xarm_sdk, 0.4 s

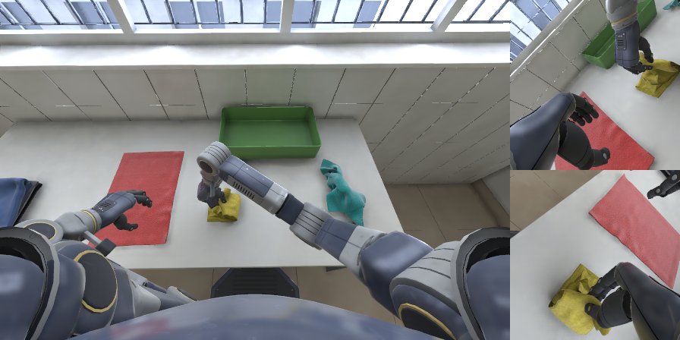R 364 122 857, 2 -41 -91, -7 91 -41, 2, tips 16 36 124, 22 54 126, 5 53 126, -13 47 122, -28 49 110. L 286 342 938, 8 -2 -100, -95 30 -9, 52, tips 15 -13 124, 21 -80 125, 4 -80 125, -12 -81 122, -28 -83 109. Base. Head 0 58. Camera 102 1 1485, 53 0 -85, 0 -100 0
right.set_servo_cartesian([363.7, 122.2, 857.2, -155.8, -0.3, -176.0])
right.set_gripper_position(20)
right.move_thumb(16.4, 35.9, 124.1)
right.move_index(21.8, 53.8, 126.4)
right.move_middle(5.4, 52.7, 126.0)
right.move_ring(-12.8, 47.1, 121.7)
right.move_little(-28.0, 48.8, 109.7)
left.set_servo_cartesian([286.3, 342.0, 938.1, -175.1, 0.2, -107.4])
left.set_gripper_position(463)
left.move_thumb(14.8, -12.9, 124.2)
left.move_index(20.9, -80.3, 125.5)
left.move_middle(3.7, -80.0, 125.4)
left.move_ring(-12.1, -81.0, 121.8)
left.move_little(-28.0, -82.5, 109.5)
base.move(0.0, 0.0, 0.0)
head.move(0.0, 57.9)

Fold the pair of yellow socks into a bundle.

right.set_servo_cartesian([361.3, 146.3, 840.0, -147.5, 0.0, -175.2])
right.set_gripper_position(0)
right.move_thumb(18.9, 68.0, 108.5)
right.move_index(19.1, 32.5, 116.6)
right.move_middle(4.6, 42.3, 120.1)
right.move_ring(-12.7, 46.8, 121.6)
left.set_servo_cartesian([286.3, 341.8, 938.1, -175.1, 0.2, -107.4])
left.set_gripper_position(464)
left.move_thumb(14.9, -13.6, 124.1)
left.move_index(20.7, -79.6, 125.5)
left.move_middle(3.6, -80.6, 125.3)
left.move_ring(-12.5, -80.6, 122.2)
left.move_little(-27.7, -81.9, 109.7)
